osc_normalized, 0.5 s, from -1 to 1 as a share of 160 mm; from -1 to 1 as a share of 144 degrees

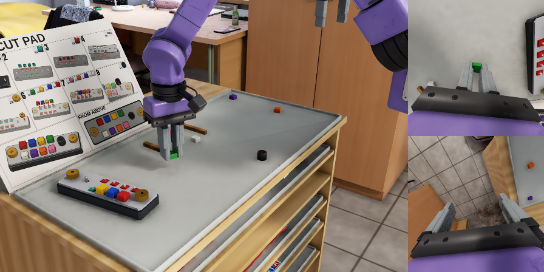R 500 -160 228, 0 0 -100, 0 100 0, 94. L 405 488 52, 0 0 -100, 15 99 0, 17. Base. Camera -256 939 469, 70 -57 -43, -63 -77 -1

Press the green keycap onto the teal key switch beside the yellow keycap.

[0.000, 0.000, 0.000, 0.000, 0.000, 0.000, -1.00, 0.010, 0.647, 0.147, 0.000, -0.001, 0.121, 0.99, 0.000, 0.000, 0.000]
